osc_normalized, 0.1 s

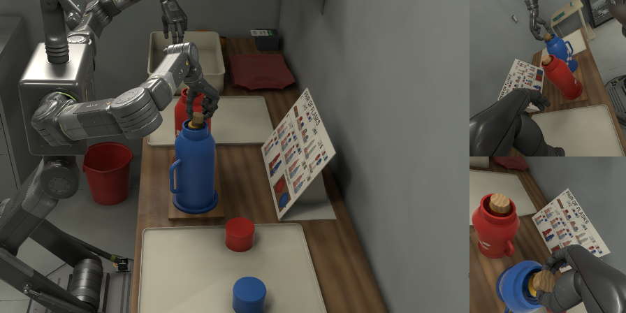R 402 -85 336, -20 -10 -98, 85 48 -22, 31, tips 16 24 124, 24 70 125, 6 70 125, -10 43 56, -22 42 51. L 325 406 370, 0 0 -100, -43 90 0, 76, tips 15 -1 124, 24 -92 125, 7 -93 125, -10 -40 65, -21 -39 60. Base. Camera 342 -1526 1181, 10 82 -57, 99 -9 4

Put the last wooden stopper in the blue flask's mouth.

[-0.016, -0.010, -0.004, 0.043, -0.078, -0.001, 0.65, 0.000, 0.000, 0.000, 0.000, 0.000, 0.000, 0.000, 0.000, 0.000, 0.000, 0.000, 0.000, 0.000, 0.000, 0.000, -0.002, -0.001, 0.001, 0.000, 0.000, 0.000, -0.59, 0.000, 0.000, 0.000, 0.000, 0.000, 0.000, 0.000, 0.000, 0.000, 0.000, 0.000, 0.000, 0.000, 0.000, 0.000, 0.000, 0.000, 0.000]
